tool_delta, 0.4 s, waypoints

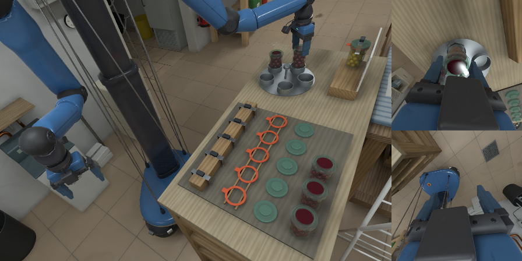R -470 584 365, 0 100 0, -86 0 -52, 94. L 371 602 975, 7 100 2, 27 0 -96, 65. Base. Camera 719, -14 73 67, 98 19 0

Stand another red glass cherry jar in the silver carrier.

R500500500 L498501522500500500491 B500500500
